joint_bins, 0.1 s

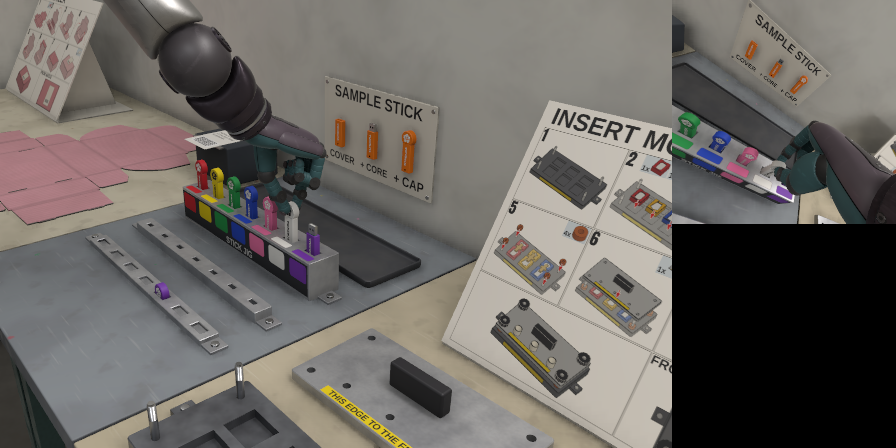R joints -11 48 -29 105 -61 -23 69, 603 -83 108, 5 0 -100, 100 -6 5, 0, tips 14 38 124, 17 56 125, 7 45 63, -10 43 56, -22 42 51. Torso joints 737. Base. Camera 145 -735 447, 58 70 -42, 78 -63 1

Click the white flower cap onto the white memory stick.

127 130 127 128 132 127 126 1 127 126 130 128 131 130 128 128 128 128 128 128 128 128 128 128 128 128 128
